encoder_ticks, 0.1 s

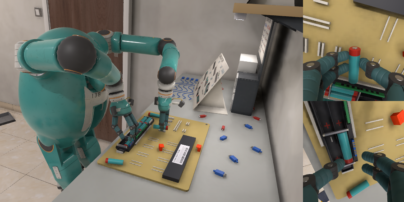R joints 103 51 -102 138 -114 73 -58, 332 -120 64, 30 -6 -95, 94 -14 31, 27, tips 0 -23 146, 12 22 147, -12 21 147. L joints 92 35 -84 94 -90 82 -1, 430 34 56, -1 6 -100, 19 -98 -6, 13, tips 0 17 145, 12 -14 146, -12 -13 146. Torso joints 487. Base. Camera 680 -846 550, -31 87 -38, 93 35 6
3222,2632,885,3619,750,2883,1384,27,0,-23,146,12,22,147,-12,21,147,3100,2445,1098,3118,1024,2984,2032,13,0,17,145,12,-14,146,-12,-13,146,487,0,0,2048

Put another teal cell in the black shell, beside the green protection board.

3219,2699,897,3588,862,2884,1495,28,0,-23,146,12,22,147,-12,22,147,3129,2407,1088,3137,1023,3017,1864,0,0,2,138,12,-4,142,-12,-1,141,486,0,0,2048
